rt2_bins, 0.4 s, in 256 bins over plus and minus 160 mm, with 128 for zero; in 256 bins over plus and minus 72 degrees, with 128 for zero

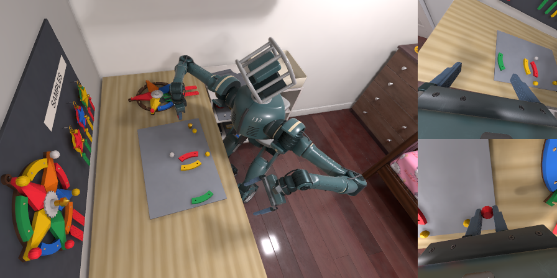R 285 -340 86, -1 2 -100, -38 -92 -1, 24. L 413 294 213, 62 -45 -64, -49 -86 13, 110. Base. Camera 807 395 1077, -43 -40 -81, -73 68 5

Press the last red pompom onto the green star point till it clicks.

0 85 65 128 128 128 123 255 128 128 128 128 128 128 0 128 128 128
